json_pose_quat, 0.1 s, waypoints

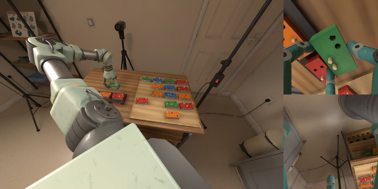R 312 -247 295, 0 0 -100, 0 100 0, 142, tips 0 -82 147, 71 41 147, -71 41 147. L 218 680 86, 0 0 -100, 73 68 0, 59, tips 0 39 147, 32 -18 146, -31 -19 146. Base. Head 55 45. Camera 70 68 576, 40 58 -71, 82 -57 0
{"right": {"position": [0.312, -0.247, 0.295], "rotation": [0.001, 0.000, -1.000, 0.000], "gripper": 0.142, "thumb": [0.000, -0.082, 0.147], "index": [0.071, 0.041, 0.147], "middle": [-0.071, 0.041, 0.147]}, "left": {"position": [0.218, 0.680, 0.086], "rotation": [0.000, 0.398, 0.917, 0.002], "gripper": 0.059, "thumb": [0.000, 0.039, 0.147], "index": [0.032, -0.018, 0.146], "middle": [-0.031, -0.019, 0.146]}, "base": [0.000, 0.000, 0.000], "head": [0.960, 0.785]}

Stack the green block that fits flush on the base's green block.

{"left": {"position": [0.170, 0.693, 0.086], "rotation": [0.001, 0.427, 0.904, 0.001], "gripper": 0.044, "thumb": [0.000, 0.033, 0.145], "index": [0.030, -0.014, 0.146], "middle": [-0.030, -0.015, 0.146]}, "base": [0.000, 0.000, -0.001], "head": [0.950, 0.786]}
